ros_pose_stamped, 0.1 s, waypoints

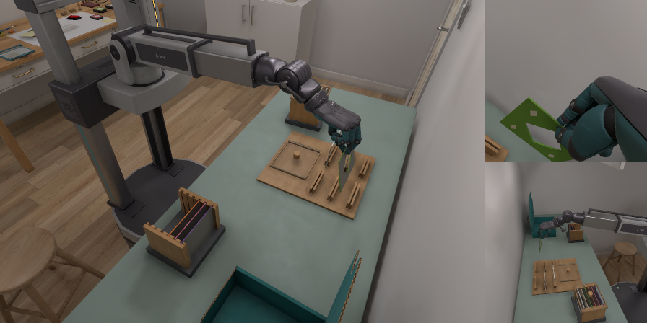R 884 -111 238, 32 -12 -94, 95 0 33, 0, tips 15 42 121, 23 53 121, 6 53 122, -8 29 68, -17 28 71. Base. Camera 946 -758 747, -37 63 -69, 87 50 0
pose: {position: {x: 0.8836, y: -0.1109, z: 0.2378}, orientation: {x: 0.703, y: 0.689, z: 0.073, w: 0.160}}
gripper: {position: 0.0000}
thumb: {thumb_x: 0.0146, thumb_y: 0.0417, thumb_z: 0.1208}
index: {index_x: 0.0227, index_y: 0.0526, index_z: 0.1205}
middle: {middle_x: 0.0059, middle_y: 0.0527, middle_z: 0.1218}
ring: {ring_x: -0.0077, ring_y: 0.0288, ring_z: 0.0676}
little: {little_x: -0.0169, little_y: 0.0282, little_z: 0.0715}
base: {forward: 0.0000, left: 0.0000, turn_left: 0.000}

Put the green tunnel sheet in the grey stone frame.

pose: {position: {x: 0.8119, y: -0.1827, z: 0.2469}, orientation: {x: 0.695, y: 0.677, z: 0.119, w: 0.209}}
gripper: {position: 0.0006}
thumb: {thumb_x: 0.0220, thumb_y: 0.0807, thumb_z: 0.0929}
index: {index_x: 0.0185, index_y: 0.0318, index_z: 0.1107}
middle: {middle_x: 0.0042, middle_y: 0.0324, middle_z: 0.1082}
ring: {ring_x: -0.0079, ring_y: 0.0283, ring_z: 0.0666}
little: {little_x: -0.0144, little_y: 0.0290, little_z: 0.0716}
base: {forward: 0.0002, left: -0.0001, turn_left: -0.001}
